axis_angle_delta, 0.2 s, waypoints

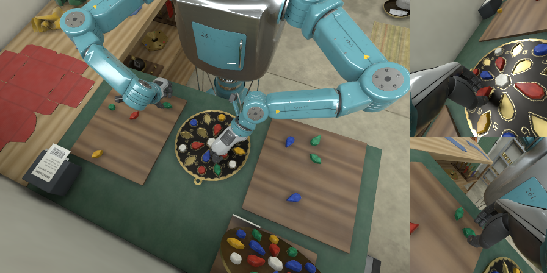R 390 -124 52, 0 0 -100, -99 -13 0, 35, tips 15 22 124, 21 72 125, 4 72 125. L 494 149 31, 0 0 -100, -90 45 0, 19, tips 15 -29 124, 21 -63 125, 4 -63 126. Base. Camera 720 236 732, -34 -22 -92, -39 92 -7

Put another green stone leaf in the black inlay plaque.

right position: 0.0 0.0 -0.3; rotation: -0.40 0.12 -0.91 0.1; thumb: 0.0 0.0 0.0; index: 0.0 0.0 0.0; middle: 0.0 0.0 0.0
left position: 0.0 0.0 0.0; rotation: -0.04 0.01 1.00 0.5; gripper: 0.4; thumb: 0.1 -1.1 -0.3; index: -0.1 0.7 -0.2; middle: 0.0 0.5 -0.2
